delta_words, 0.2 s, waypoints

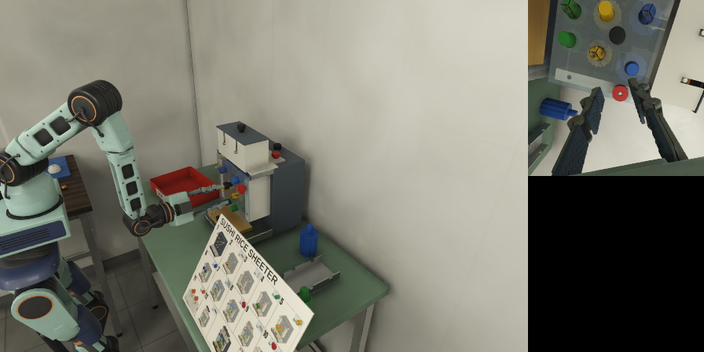R -150 610 985, 76 8 64, -26 -87 42, 41. Base. Camera 841, 0 48 88, 100 0 0

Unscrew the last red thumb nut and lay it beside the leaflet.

R right 11 up 4 near 6 tipaway 16 cw 5 tipleft 8 B500500500
